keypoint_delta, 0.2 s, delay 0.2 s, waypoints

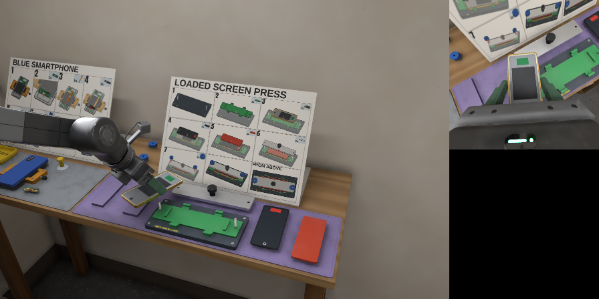R -202 596 813, 38 85 36, 70 0 -72, 71. Base. Camera 677, -1 52 85, 100 3 0

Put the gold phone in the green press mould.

R536500494566500464490500440 B500499500
